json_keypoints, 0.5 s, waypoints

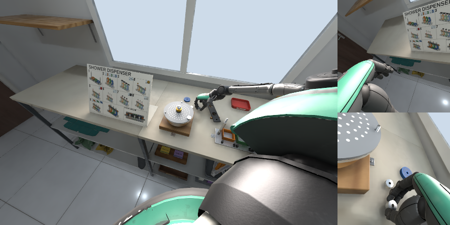R 434 -518 24, 0 -1 -100, 98 18 0, 12, tips 16 33 124, 23 59 125, 6 62 125, -10 43 56, -22 42 51. L 380 196 391, 0 0 -100, -100 0 0, 96, tips 15 12 123, 21 -106 124, 4 -106 125, -13 -107 122, -28 -104 102. Base. Head -32 45. Camera 82 -43 556, 58 -37 -72, -53 -85 2
{"right": {"points": [433.6, -517.2, 144.2, 418.2, -521.0, 24.1, 450.0, -515.1, 24.2], "thumb": [15.5, 32.9, 123.9], "index": [23.3, 58.7, 124.8], "middle": [6.3, 61.8, 125.3], "ring": [-10.1, 42.8, 55.8], "little": [-22.0, 42.1, 50.6]}, "left": {"points": [380.3, 196.3, 511.2, 322.3, 196.3, 391.2, 438.3, 196.3, 391.2], "thumb": [15.1, 12.0, 123.1], "index": [21.1, -105.7, 124.2], "middle": [4.0, -106.2, 125.3], "ring": [-12.5, -106.9, 121.6], "little": [-28.1, -104.4, 102.2]}, "base": [0.0, 0.0, 0.000], "head": [-0.557, 0.785]}

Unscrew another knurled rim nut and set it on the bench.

{"right": {"points": [434.0, -516.1, 133.3, 424.3, -516.7, 13.3, 444.8, -516.0, 13.4], "thumb": [16.5, 45.9, 119.9], "index": [22.3, 53.2, 123.3], "middle": [6.3, 53.3, 121.8], "ring": [-10.7, 42.4, 56.4], "little": [-21.3, 41.3, 51.2]}, "left": {"points": [380.4, 196.4, 511.1, 322.4, 196.3, 391.1, 438.4, 196.3, 391.2]}}
